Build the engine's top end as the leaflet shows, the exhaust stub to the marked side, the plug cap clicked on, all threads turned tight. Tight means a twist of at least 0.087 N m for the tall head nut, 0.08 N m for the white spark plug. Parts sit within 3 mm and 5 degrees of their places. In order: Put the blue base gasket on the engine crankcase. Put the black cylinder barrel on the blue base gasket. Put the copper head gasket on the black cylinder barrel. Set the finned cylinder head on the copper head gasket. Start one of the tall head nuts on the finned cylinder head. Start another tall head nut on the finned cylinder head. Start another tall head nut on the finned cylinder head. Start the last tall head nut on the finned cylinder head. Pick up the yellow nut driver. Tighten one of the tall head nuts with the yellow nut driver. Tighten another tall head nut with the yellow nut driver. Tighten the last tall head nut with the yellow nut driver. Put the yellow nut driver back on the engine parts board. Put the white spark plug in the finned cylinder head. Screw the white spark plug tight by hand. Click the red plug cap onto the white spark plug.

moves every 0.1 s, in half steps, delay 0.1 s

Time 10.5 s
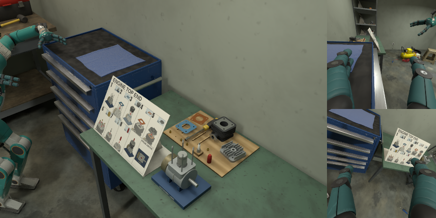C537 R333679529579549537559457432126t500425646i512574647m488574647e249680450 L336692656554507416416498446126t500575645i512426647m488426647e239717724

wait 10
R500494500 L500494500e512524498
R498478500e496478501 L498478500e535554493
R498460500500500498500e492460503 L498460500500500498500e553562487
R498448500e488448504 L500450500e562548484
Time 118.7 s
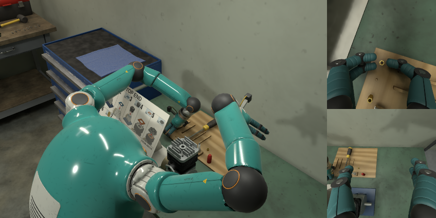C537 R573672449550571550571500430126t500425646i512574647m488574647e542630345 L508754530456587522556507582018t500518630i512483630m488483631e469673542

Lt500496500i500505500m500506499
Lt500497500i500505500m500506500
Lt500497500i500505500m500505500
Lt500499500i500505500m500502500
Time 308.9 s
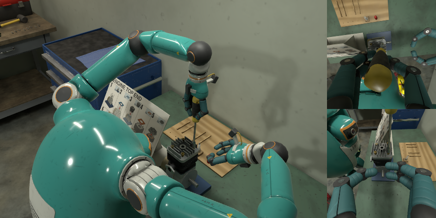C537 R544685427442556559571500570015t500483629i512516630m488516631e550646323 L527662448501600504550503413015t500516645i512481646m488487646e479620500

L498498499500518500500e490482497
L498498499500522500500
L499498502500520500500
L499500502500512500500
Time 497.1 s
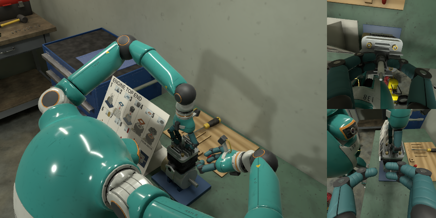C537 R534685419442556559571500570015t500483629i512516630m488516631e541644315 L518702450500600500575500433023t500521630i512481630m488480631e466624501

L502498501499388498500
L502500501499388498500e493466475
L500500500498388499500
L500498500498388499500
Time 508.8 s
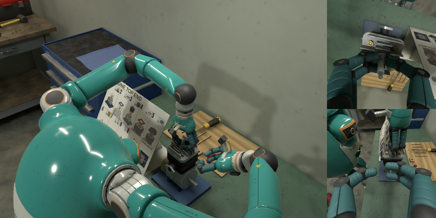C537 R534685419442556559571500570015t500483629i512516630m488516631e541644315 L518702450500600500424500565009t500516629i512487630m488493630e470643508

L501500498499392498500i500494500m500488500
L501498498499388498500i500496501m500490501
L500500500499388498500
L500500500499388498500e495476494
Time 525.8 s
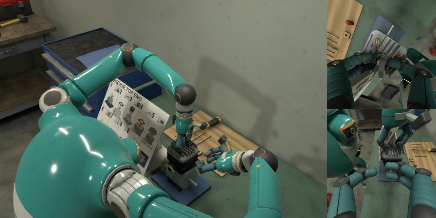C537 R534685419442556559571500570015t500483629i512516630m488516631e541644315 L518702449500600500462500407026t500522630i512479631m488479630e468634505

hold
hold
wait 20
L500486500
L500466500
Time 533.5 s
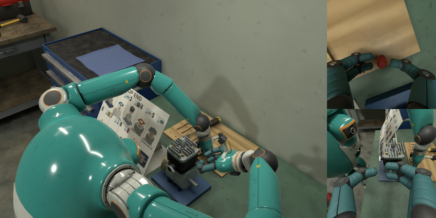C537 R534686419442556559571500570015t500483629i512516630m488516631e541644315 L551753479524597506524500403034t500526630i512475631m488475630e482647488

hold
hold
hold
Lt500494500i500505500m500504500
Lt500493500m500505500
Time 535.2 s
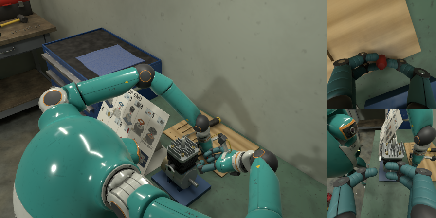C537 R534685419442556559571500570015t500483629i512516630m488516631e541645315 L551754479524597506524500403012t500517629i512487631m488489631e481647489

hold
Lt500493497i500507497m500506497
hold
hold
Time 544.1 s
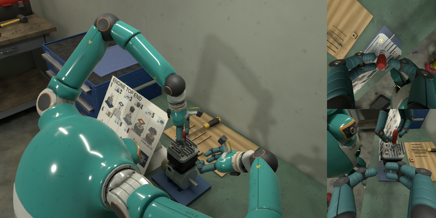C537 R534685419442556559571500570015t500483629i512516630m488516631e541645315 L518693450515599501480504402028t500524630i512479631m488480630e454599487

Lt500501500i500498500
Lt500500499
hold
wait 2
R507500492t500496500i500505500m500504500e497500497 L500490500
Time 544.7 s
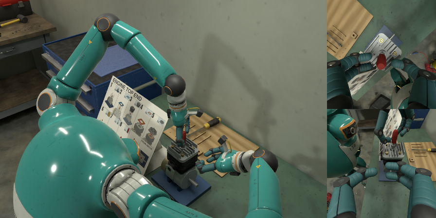C537 R534685419442556559571500570015t500483629i512516630m488516631e541645315 L518693450515599501480504402039t500529630i512473631m488473630e454600487

R513496483t500488500i500513500m500512500e491506489 L500474500
R524492468e492538479 L498452499
R536492454e494570471 L496436501t500504500i500496500m500496500
R544488448t500497500i500503500e495584474 L487424509499496496500t500506502i500494502m500494502
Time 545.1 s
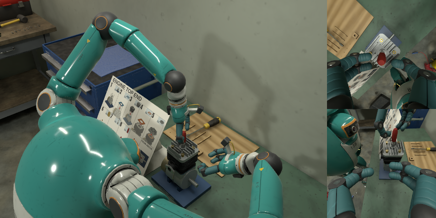C537 R537685415442556559571501570034t500474629i512525630m488525631e540648313 L518688450515599501480504402039t500529630i512473631m488473630e452598488

R540490449e497576482 L472428517498494491500
R530492463e498552493 L454444530498490487500i500497501e426482545
R517496478e501530498 L438460540497488482500e417498569
R507498492 L432474547495486482500e409512582
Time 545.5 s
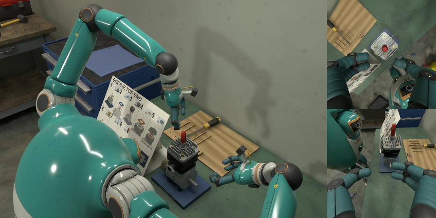C537 R545683405442556560572500570040t500471629i512528630m488528631e539663309 L512673453521598501485504401050t500534631i512468632m488467632e439593492

L430476546494486479500e405520576
R500500500 L433480543495486482500e410530571
L439480536497486482500e417534561
L456488529497490489500e441532545
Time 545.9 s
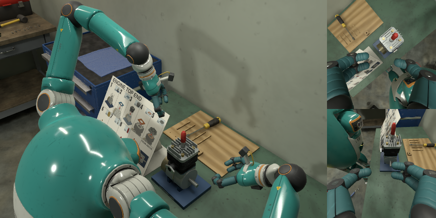C537 R546682404442556559572500570040t500471629i512528630m488528631e539665309 L498667463536593500495502400050t500535631i512467632m488467632e419597509

L473492519498494493500e463522527
L489496509
L498498501500498500500
hold
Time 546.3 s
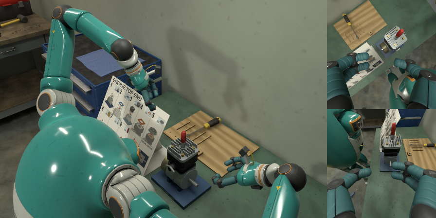C537 R546682404442556559571501570040t500471629i512528630m488528631e539665309 L492665468542591501501500400050t500535631i512467632m488467632e410602516

L500500500500500500500
L500500500
hold
hold
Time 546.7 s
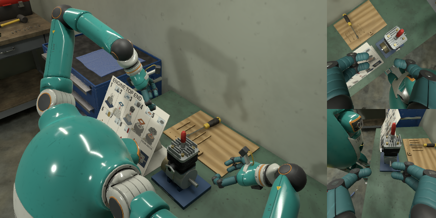C537 R546682404442556559571501570040t500471629i512528630m488528631e539665309 L492665468542591501501500400050t500535631i512467632m488467632e410602515

hold
hold
hold
hold
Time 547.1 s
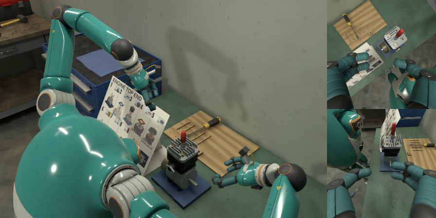C537 R546682404442556559571501570040t500471629i512528630m488528631e539665309 L492665468542591501501500400050t500535631i512467632m488467632e410602515

hold
hold
hold
hold
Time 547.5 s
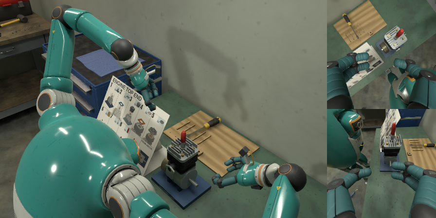C537 R546682404442556559571501570040t500471629i512528630m488528631e539665309 L492665468542591501501500400050t500535631i512467632m488467632e410602515

done
